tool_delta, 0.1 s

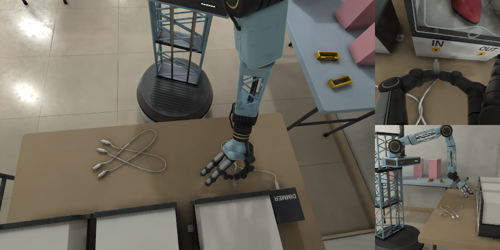R 249 837 113, -3 67 -74, -99 -14 -8, 4, tips 0 -17 159, 30 118 163, 0 11 161, -30 121 160. Camera 883, 7 92 38, 100 -7 0

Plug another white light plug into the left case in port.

R505499504500500500496t500514491m500479486r500500500
